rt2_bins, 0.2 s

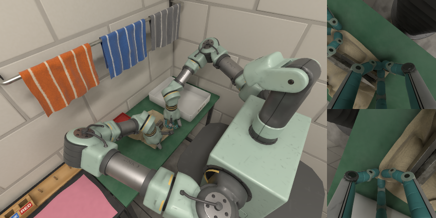R 420 -148 831, -5 0 -100, 100 5 -5, 6, tips 0 -14 144, 8 4 142, -9 5 142. L 408 -4 845, -1 -26 -96, -91 40 -10, 0, tips 0 9 143, 4 -2 141, -6 -5 143. Base. Camera 49 362 1625, 45 -53 -72, -78 -62 -3

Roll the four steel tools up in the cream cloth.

0 129 128 127 128 128 128 255 128 133 126 122 125 124 134 125 125 128 128 128 128 128 128 204 128 128 128 128 128 128 128 128 128 128 128 128
